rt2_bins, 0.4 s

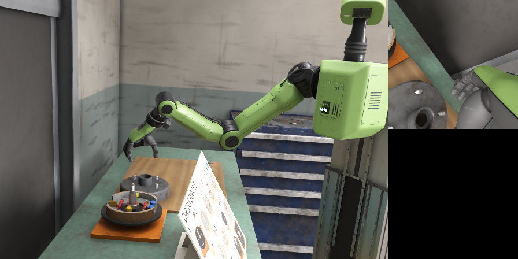R 578 -426 975, -28 -21 -94, 88 -44 -16, 74, tips 15 2 125, 24 91 125, 6 91 125, -10 40 66. Base. Camera 1099 759 1380, -51 -83 -22, -86 51 6

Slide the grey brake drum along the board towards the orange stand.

0 128 128 121 128 128 129 57 128 128 128 128 128 128 128 128 128 128 128 128 128 128 128
